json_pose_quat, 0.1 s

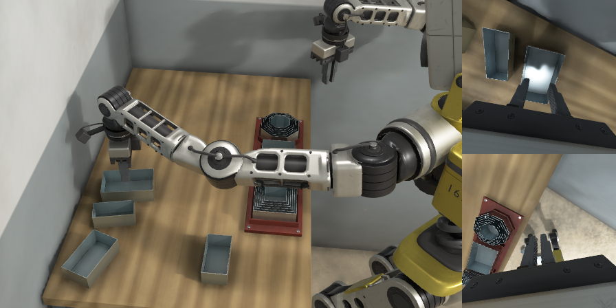R 448 -50 153, 0 0 -100, 0 -100 0, 9. L 524 538 76, 0 0 -100, 85 -53 0, 38. Base. Camera -443 925 1065, 59 -43 -68, -58 -81 1
{"right": {"position": [0.448, -0.050, 0.153], "rotation": [0.002, -1.000, -0.002, 0.000], "gripper": 0.009}, "left": {"position": [0.524, 0.538, 0.076], "rotation": [0.001, 0.874, 0.487, 0.001], "gripper": 0.038}, "base": [0.000, 0.000, 0.000]}

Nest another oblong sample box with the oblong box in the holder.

{"left": {"position": [0.524, 0.538, 0.072]}}
